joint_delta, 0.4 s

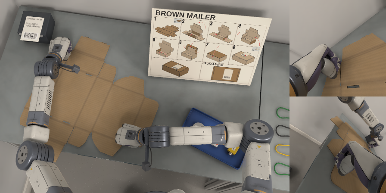R joints 59 19 -87 113 47 -53 20, 368 130 13, 3 10 -99, 22 97 11, 0, tips 21 44 80, 18 47 124, 6 44 74, -10 40 66, -22 38 60. L joints 49 36 -37 54 59 -33 -11, 773 374 11, 34 -5 -94, -93 14 -34, 0, tips 21 -44 80, 17 -48 124, 6 -44 75, -10 -40 66, -22 -38 60. Torso joints 699. Camera 122 42 1245, 33 1 -94, 0 -100 -1

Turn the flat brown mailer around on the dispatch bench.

R497526506508497501505500t500501500i499502501m500500500r500500500l500500500 L457560525537584496430500t500500500i500502500m500500500r500500500l500500500
